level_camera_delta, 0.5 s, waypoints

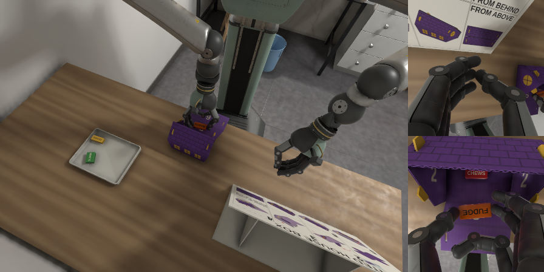R 19 711 470, -8 95 -29, -95 1 30, 46, tips 0 -34 144, 23 31 147, 0 30 149, -23 -21 98. L 257 619 269, -43 86 -27, -86 -30 40, 0, tips 0 8 145, 23 -2 146, 0 -7 148, -23 -5 146. Camera 1577, 4 86 51, 100 -5 0

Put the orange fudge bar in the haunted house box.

R488536470488500504485t500506499i500501500m500492499r500500500 L500500500500500500501t500497499i500501500m500503499r500500500
